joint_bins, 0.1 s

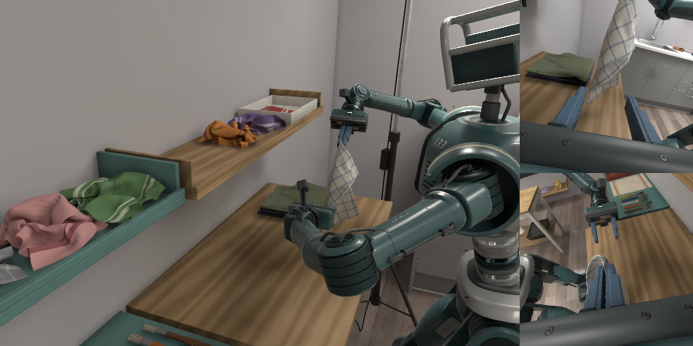R joints 87 71 -72 113 137 -67 128, 397 -166 1158, 0 82 -57, 100 0 1, 2. L joints 70 56 -93 112 -15 31 -100, 396 30 1023, 0 -99 -17, -100 0 0, 55. Torso joints 425. Base. Camera 116 1093 1509, 38 -86 -33, -91 -40 1

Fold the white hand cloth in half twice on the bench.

128 128 128 128 128 128 128 0 128 128 128 128 128 128 128 127 128 128 128 128
